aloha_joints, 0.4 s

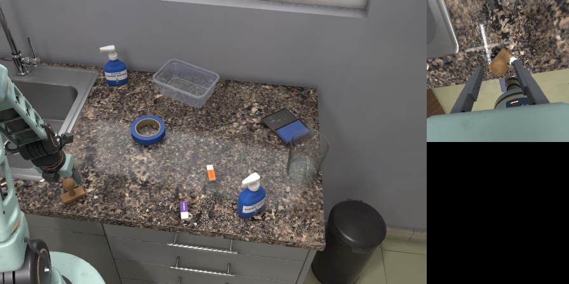R joints -16 16 -5 145 -15 6 26, 388 61 80, 24 0 -97, 0 -100 0, 54. Torso joints 262. Camera -277 -407 1049, 66 6 -75, 12 -99 2
[-0.272, 0.274, -0.080, 2.533, -0.262, 0.100, 0.458, 0.67, 0.262]

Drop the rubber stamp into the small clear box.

[-0.322, 0.373, -0.137, 2.539, -0.271, -0.006, 0.475, 0.30, 0.262]
